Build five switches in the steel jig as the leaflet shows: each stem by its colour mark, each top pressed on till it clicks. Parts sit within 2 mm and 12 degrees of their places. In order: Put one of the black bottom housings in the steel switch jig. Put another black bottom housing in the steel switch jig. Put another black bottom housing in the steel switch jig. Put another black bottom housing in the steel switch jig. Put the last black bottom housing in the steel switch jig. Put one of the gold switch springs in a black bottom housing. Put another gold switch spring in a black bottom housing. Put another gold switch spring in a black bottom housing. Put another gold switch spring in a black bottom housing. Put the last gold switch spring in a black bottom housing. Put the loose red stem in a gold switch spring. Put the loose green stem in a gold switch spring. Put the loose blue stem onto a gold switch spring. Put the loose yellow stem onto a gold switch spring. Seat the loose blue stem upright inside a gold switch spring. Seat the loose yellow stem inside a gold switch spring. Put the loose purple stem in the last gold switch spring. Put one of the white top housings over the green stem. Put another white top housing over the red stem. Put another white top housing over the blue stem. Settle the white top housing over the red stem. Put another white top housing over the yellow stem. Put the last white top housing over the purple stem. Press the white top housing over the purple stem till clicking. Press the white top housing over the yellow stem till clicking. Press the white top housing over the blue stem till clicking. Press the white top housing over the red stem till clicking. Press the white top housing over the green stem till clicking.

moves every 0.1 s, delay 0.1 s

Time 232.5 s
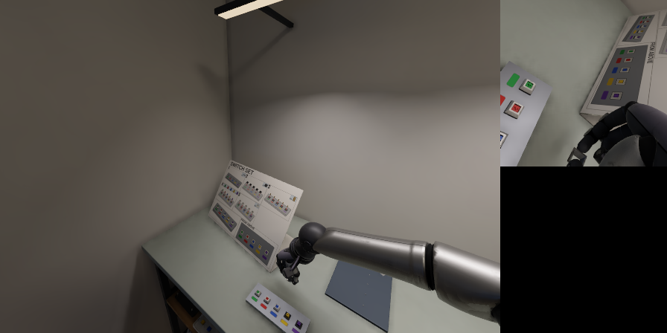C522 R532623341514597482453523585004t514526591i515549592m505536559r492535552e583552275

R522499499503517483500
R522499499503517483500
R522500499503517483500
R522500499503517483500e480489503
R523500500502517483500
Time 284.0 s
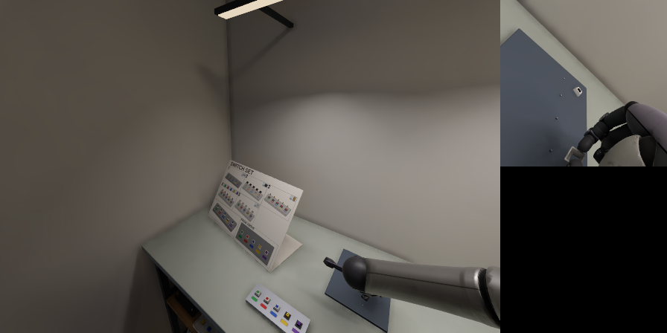C522 R590630336516599501586486549005t515526590i515549591m505537559r492534552e589546267

R501497506481492488500e482503519
R501499505481491487500
R500500504481491488500
R499501504481491488500
R499502504481492488500
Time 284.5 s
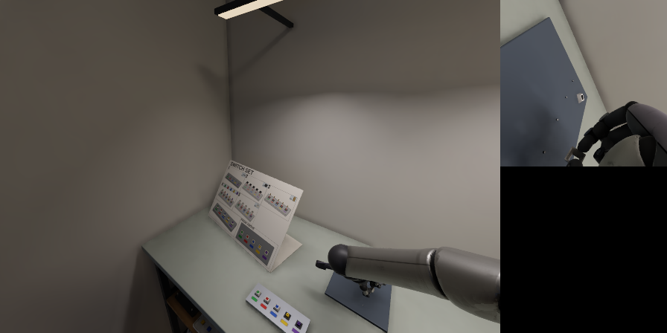C522 R592629337535591477576487563005t515526590i515549591m505537559r492534552e580547275

R499503503481492487500
R499504502481491488500
R498506501481491488500
R498507501482492489500
R498506501485493490500e487514513
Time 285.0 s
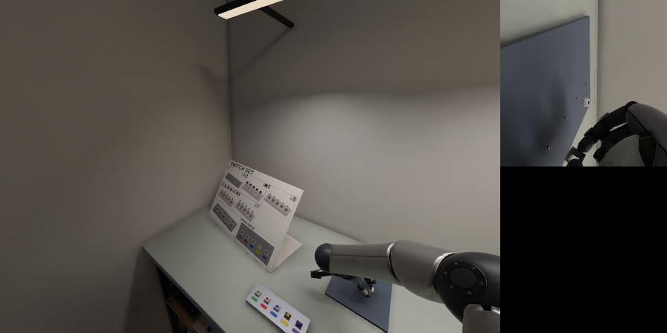C522 R592630338555573459565494576005t515526590i515549591m505537559r492534552e571551282

R498505501489495493500
R499505500493497495500i500499500
R499504499
Rt500502499
R499501499i500498500
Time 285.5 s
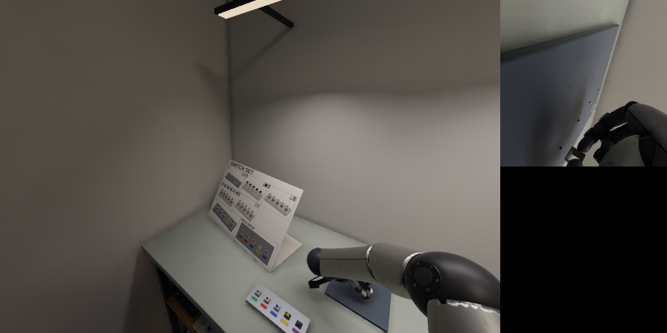C522 R592632338565559452559500580004t515526590i515549592m505537559r492534552e567555286

hold
hold
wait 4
R499499498
hold
hold
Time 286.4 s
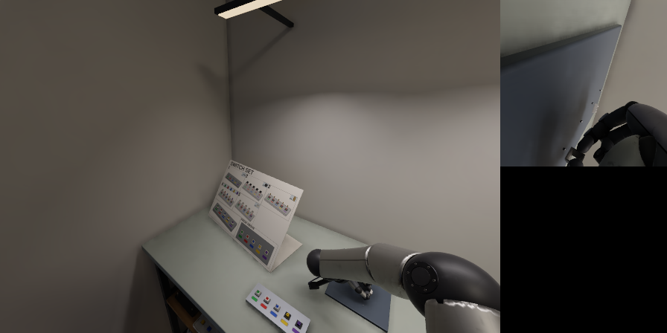C522 R593633338565559452559500580004t515526590i515549592m505537559r492534552e567555286

hold
R497498500499500499500
R495499501
R493499502498500498500
R491500503498500497500
R492500503498500497500
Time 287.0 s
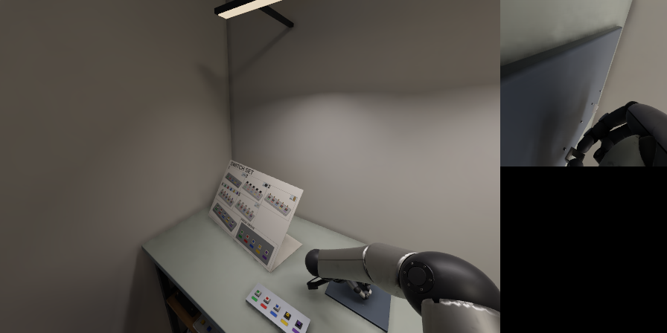C522 R591633339566558451559500580004t515526590i515549592m505537559r492534552e566556287

R494500502498499498500
R497500500
R498500499500500499500
hold
hold
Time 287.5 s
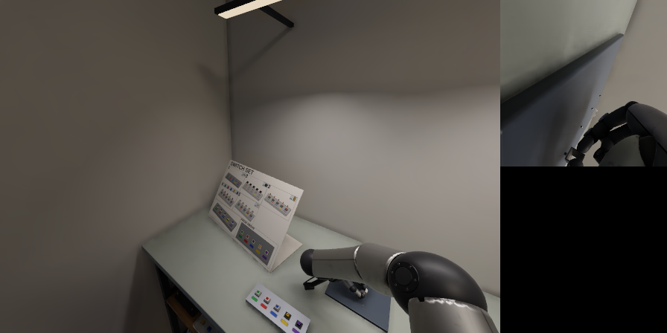C522 R590633339568555451559500581004t515526590i515549592m505537559r492534552e563557288

hold
hold
R499500500
Rt500501500i500497498
hold
hold
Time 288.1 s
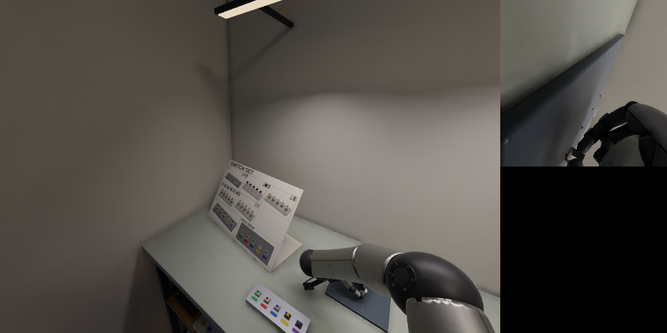C522 R590634340568555450559500581004t515526590i515549592m505537559r492534552e563558288

R498500499
R498500500
R498500500
hold
hold
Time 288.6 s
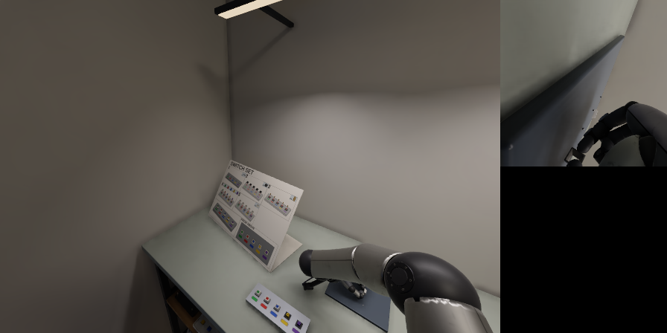C522 R589634340568555450559500581004t515526591i515549592m505537559r492534552e563558289

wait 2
R499498499
R500498499
R500498498
hold
R500499499
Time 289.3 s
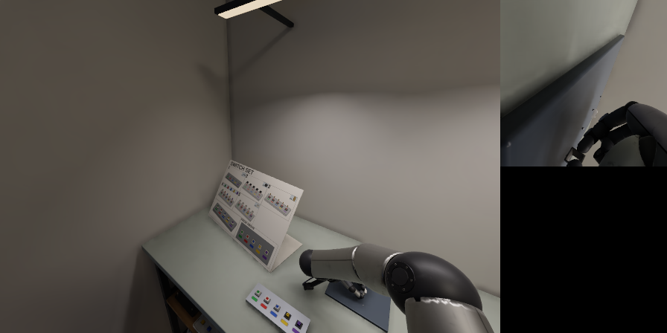C522 R589634340568555450559500581004t515526591i515549592m505537559r492534552e563558289

hold
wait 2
Ri500499499
R499500499t500501500i500499500
R498500499t500499500i500501500
Rt500497500i500502500
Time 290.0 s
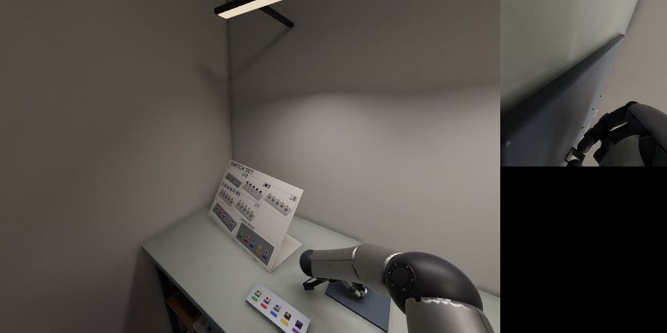C522 R590634340568555450559500581005t515526591i515549592m505537559r492534552e563558289

Rt500496500i500504500
Rt500495500i499509500m500500501r500500501
Rm500500502r500500502
Rm500500503
Rr500500502
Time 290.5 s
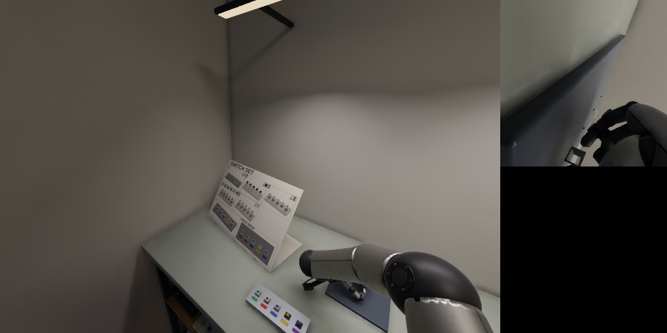C522 R589634340568555450559500581014t515520591i514557592m505536560r492534554e563558289

hold
Rt500501500
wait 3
Rt500499500i500501500
R499498498
R500498496
R502498494
R505498493
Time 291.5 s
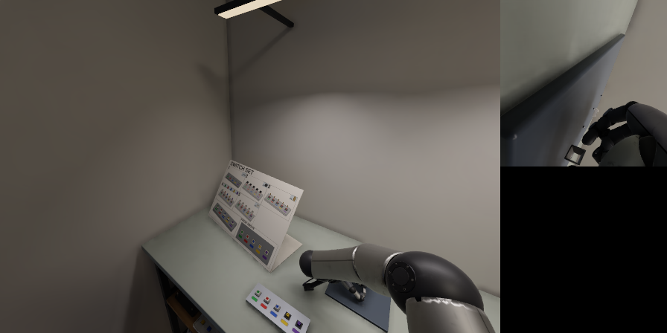C522 R589634339568555451559500581015t514520591i514559592m505537562r492534555e563557288

R507499493
R507499494
R505499496
R503498497
hold
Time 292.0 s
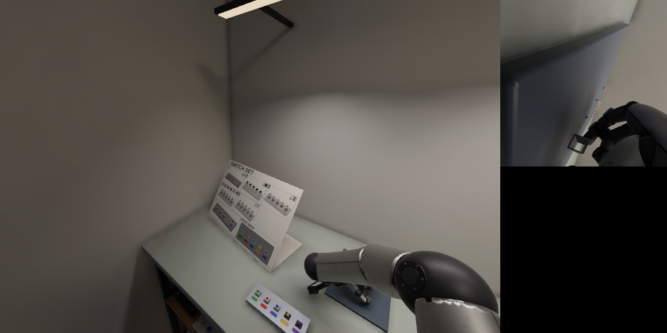C522 R592634337568555451559500581015t514520591i514559592m505537562r492534555e565556287

hold
hold
Rt500504500i500496500
Rt500505500i500495500
Ri500495500
Ri501495500
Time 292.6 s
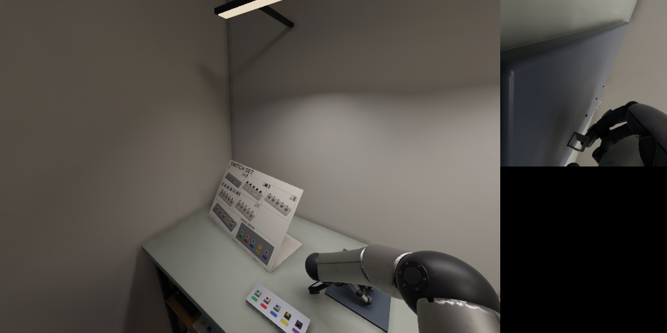C522 R593634337568555450559500581010t514523591i514556592m505537562r492534555e565556287

Ri501495500
Rt500501500i501495500
Rt500502500i500496500
Rt500503500i500497500
Rt500503500
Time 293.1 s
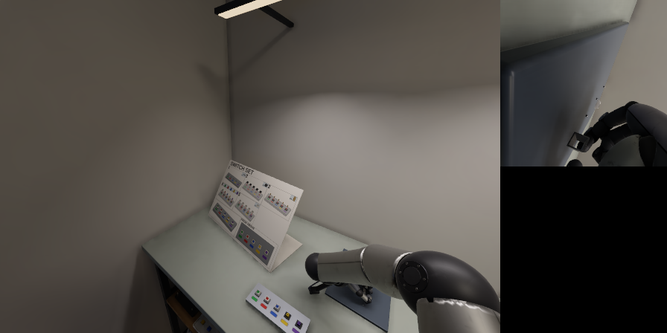C522 R593634337568555450559500581004t514526591i515549592m505537562r492534555e565556287

Rt500504500
Rt500500499
Rt501506496i502493496m500500499r500500499
Rt500502500i500499500m500500501r500500501
Rt501506498i501494497m500500499r500500499
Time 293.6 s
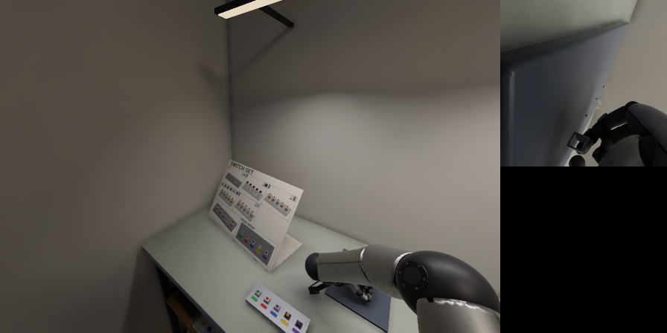C522 R593634337568555450559500581000t515531589i517545590m505537562r492534555e565556287

Rt500499502i499504502m500500501r500500501
Ri499503501
hold
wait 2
R498499500
hold
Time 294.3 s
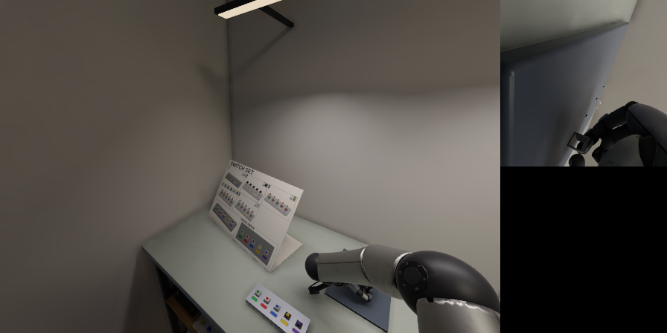C522 R593634337568555450559500581000t515531591i515547591m505537563r492534556e565556287

R497499501
R496499501
R496499501
R496499501
R496499502
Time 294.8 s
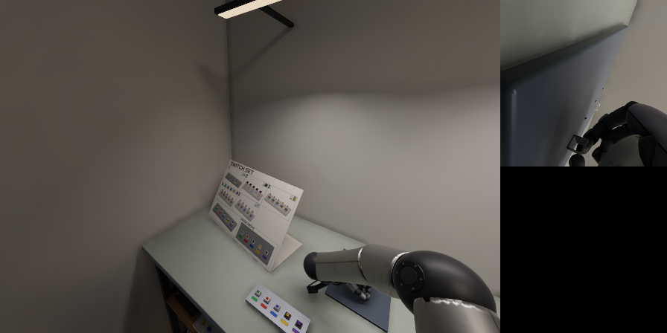C522 R592634337568555450559500581000t515531591i515547591m505537563r492534556e565556287

R496498502
R497496501
R498493500e503498499
R498490500
R499489500
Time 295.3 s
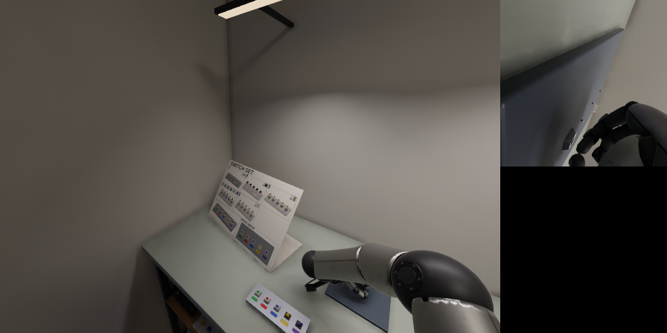C522 R591633338568555450559500581000t515531591i515547591m505537563r492534556e564556288

R499492499
hold
R499498499
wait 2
R499498499502500502500t499492500i499509500
R499498499504500505500t499484500i498516500
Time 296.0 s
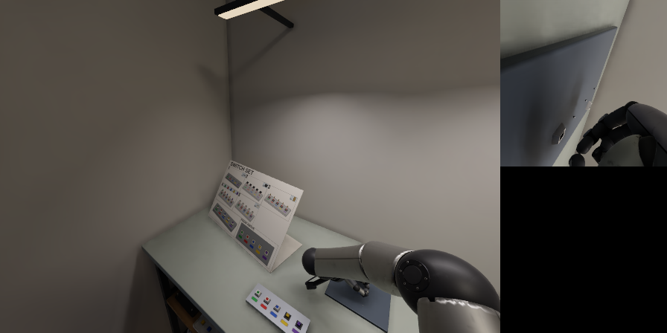C522 R591631338568555450559500581000t515531591i515547591m505537563r492534556e565555287

R499498499508500510500
R499497500511500515500t499491500
R499497500513500518500
R499496500514499519500e529489478
R498497500514499519500e530491477
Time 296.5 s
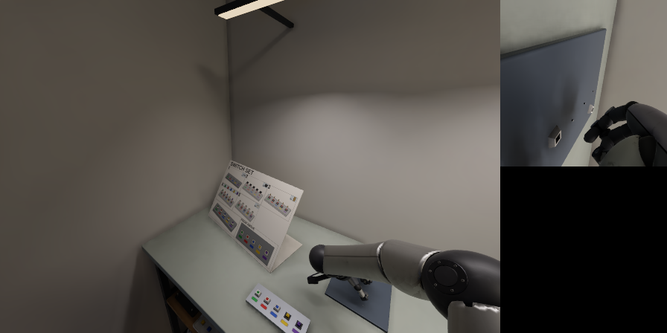C522 R590630338558570458559500581022t514516591i514563591m505537563r492534556e571551282

R497497500514500519500
R497498501514500519500
R497499501514500519500
R497500501514500518500
R497500501514500518500e529506476
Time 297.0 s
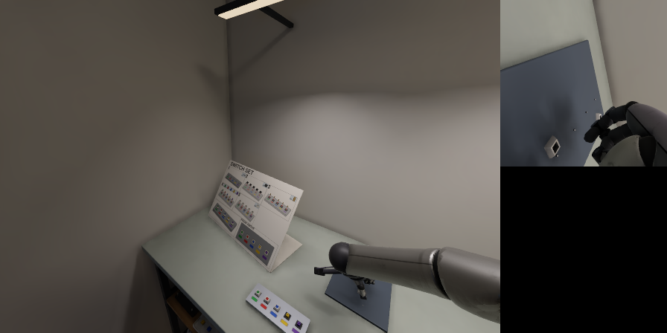C522 R589631339534591475559500581022t513516591i513563591m505537563r492534556e583547273

R498500501514500519500
R498501500514500519500
R499501500514500518500
R499502499512500516500
R500502499509500512500
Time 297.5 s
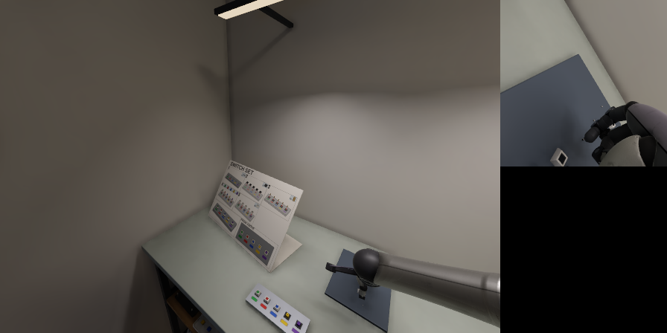C522 R587631341507600495559500581022t513516591i513563591m505537563r492534556e595551262

R500502499506500508500
hold
hold
hold
R499504500t501504500i501496500
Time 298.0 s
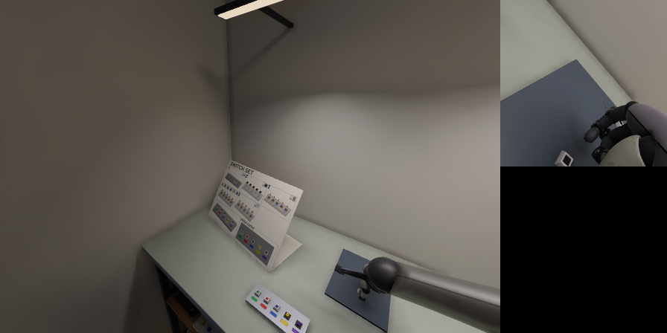C522 R587632341495600503558500581022t513516591i513563591m505537563r492534556e600554257

R499508500t501505500i501495500
R499511500500501500500
R499510500t500503500i500495500
R499507500i500495500
R499504500t500502500i500495500
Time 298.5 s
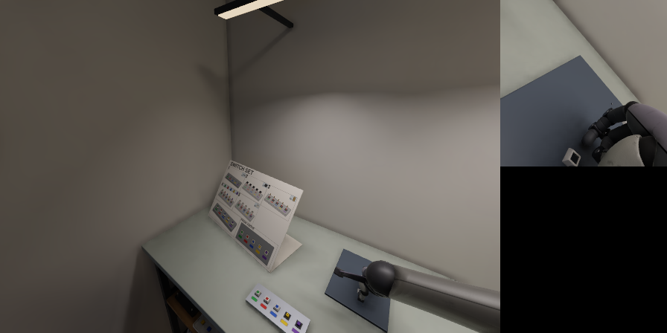C522 R587636341495600503559500581014t514520591i514558591m505537563r492534556e600555259

R499502500t500502500i500495500
Rt501503500i501495500
Rt501503500i501495500
Rt500503500i500495500
Rt500503500i500495500
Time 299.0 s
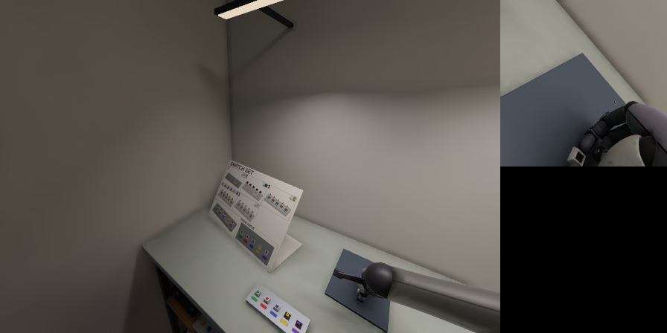C522 R587637341495600503559500581007t515524591i515550592m505537563r492534556e600555259

Rt500504500i501495500
R499500499t500501499i500498499r500500499
Rt500502498i501497498m500500497r500500497
R499500499
R499498499t500505498i501495498
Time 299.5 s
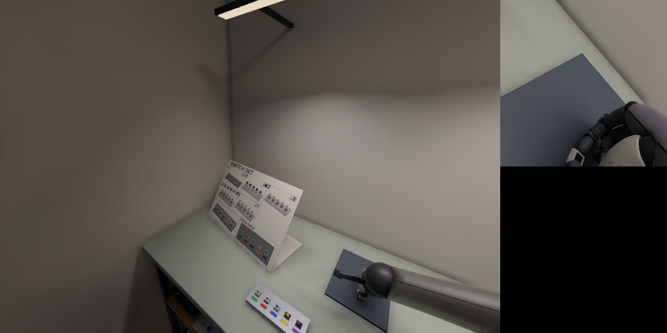C522 R587637341495600504559500581005t515525591i515548592m505537562r492534555e600555259

R499494500m500500497r500500498
R499488500
R493482498
R483478495m500500498r500501498
R468478491
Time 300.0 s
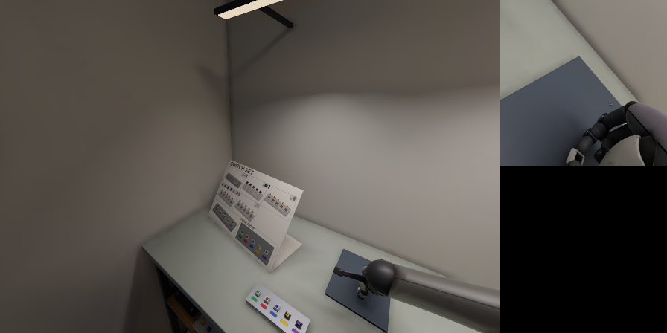C522 R586634341495600503559500581005t514525591i516548593m505537558r492534552e600554258

R452482486500501500500e490486503
R441488483e484485510
R435494481500502500500e479485517
R433498480e473484522
R432499480500502500500e468485525
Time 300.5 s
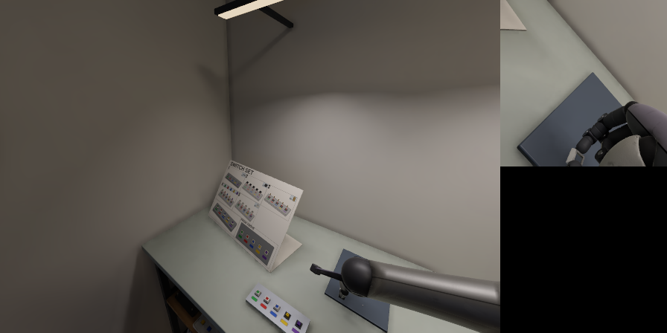C522 R567627335495600504560500580005t514525591i516548593m505537556r492535550e594547260

R433500480e464487527
R433501481500501500500e461489527
R439503482500501500500e461493526
R449506485499501500500
R464509489
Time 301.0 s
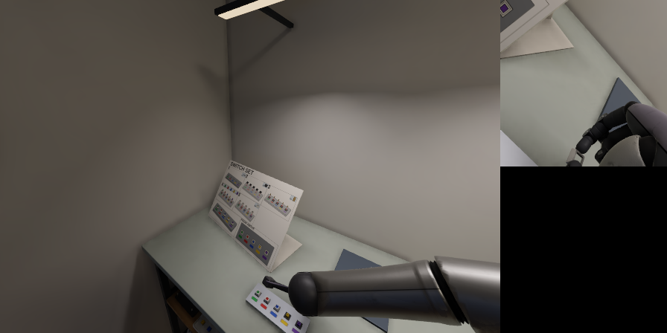C522 R539627327495600504562499578005t514525591i516548593m505537556r492535550e579542272

R479511494
R491510497
hold
hold
hold
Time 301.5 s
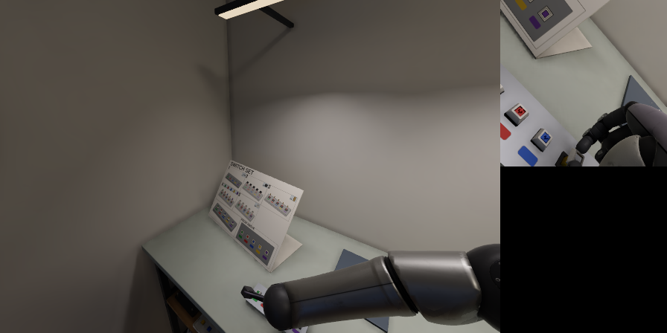C522 R529631324495600503563500578005t514525591i516548593m505537556r492535550e571542277

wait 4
R499500500
hold
Rt501504499r500500499
hold
hold
R499501500500502500500
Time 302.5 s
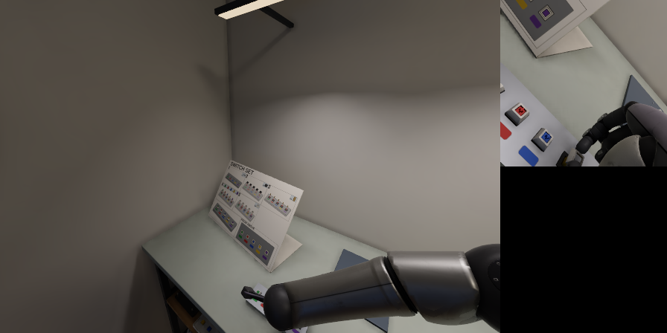C522 R529632324495600503563500578005t515525591i516547593m505537556r492535549e571543277

R499503500500504500500
R499505500
R499505500
R500504499
R499503499
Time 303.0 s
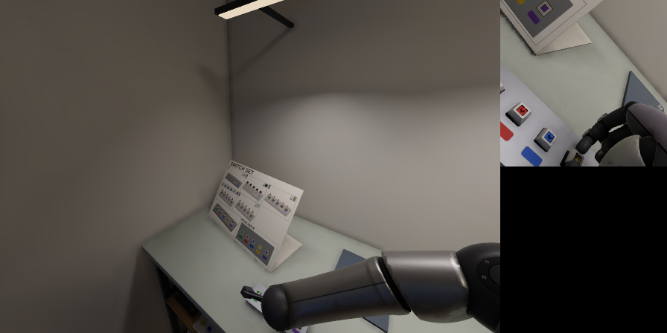C522 R529633324495600504565500576005t515525592i516547592m505537556r492535549e570543278

hold
hold
hold
hold
Rt500503499i500498499
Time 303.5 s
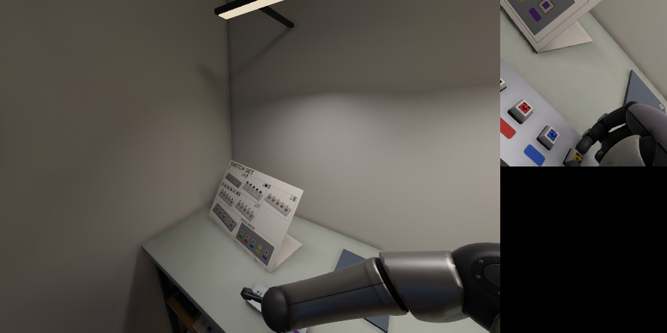C522 R529634324495600504565500576005t515525592i516547592m505537556r492535549e570544279

R500499500500500499500t500501500i500499500
R500494500t500498500i500501500
R501489500500500500500t500497500i500503500
R508485503t500495500i500505500
R518483506t499490499i499514499m500500503r500499503
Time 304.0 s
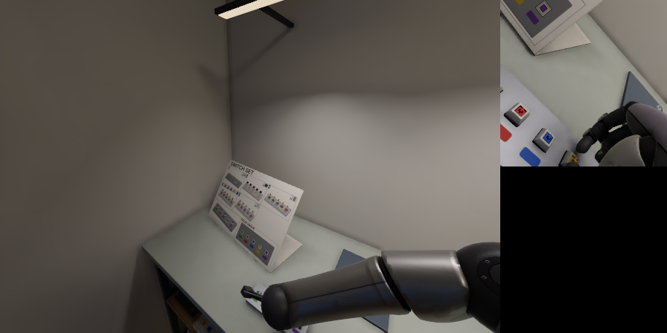C522 R530632324496600504565500576008t515523592i516549593m505537556r492535549e570543278

R533486512500503500500t498491500i498514499m500500504r500499504e526499484
R545489517501506500500t498496499i498510499m500500505r500499505e530503483
R554494520501509500500e530507484
R558496522500512500500m500500502r500500502e526508486
R559498522500513500500m500500501r500500501e522510489
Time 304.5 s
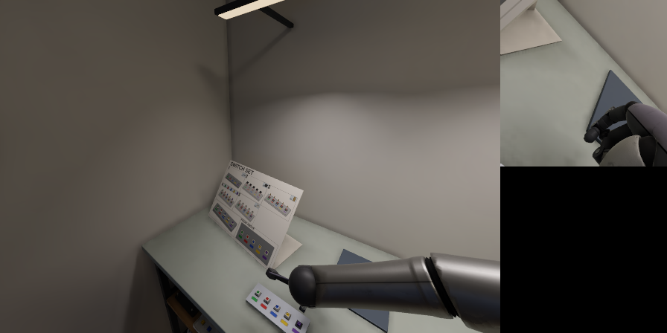C522 R546627331495600504571500571022t513515591i513563592m505536561r492534554e580543272

R559499522500514500500r500500501e518510491
R559500521500514499500e515511494
R559500521500514499500e513511496
R559499522500514499500e510512499
R559499522501514500500e508513502
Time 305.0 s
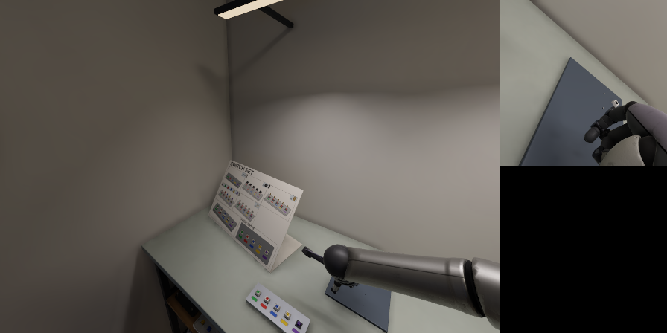C522 R573627341496600505584501555022t513515590i513563592m505536562r492534555e588547268

R559499522501515500500e506514505
R559499522500514499500e503515508
R559500522500514499500e501517510
R558502521500512499500
R552505519501509499500
